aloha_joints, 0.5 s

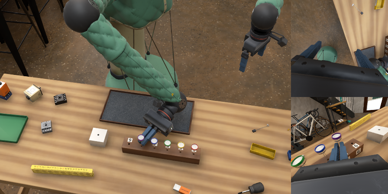R joints -51 138 14 111 54 -101 -31, 705 -624 65, 8 -97 -22, -100 -8 0, 5. L joints 101 11 -86 79 99 -98 69, 822 -144 234, 0 0 -100, 0 -100 0, 110. Torso joints 523. Camera 1232 -1063 1165, -47 42 -77, 69 72 -3
[1.763, 0.189, -1.505, 1.374, 1.729, -1.702, 1.203, 1.00, -0.890, 2.406, 0.238, 1.934, 0.950, -1.755, -0.536, 0.05, 0.523]

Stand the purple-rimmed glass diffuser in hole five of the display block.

[1.763, 0.189, -1.505, 1.374, 1.729, -1.702, 1.203, 1.00, -0.907, 2.408, 0.241, 1.928, 0.948, -1.752, -0.527, 0.24, 0.523]
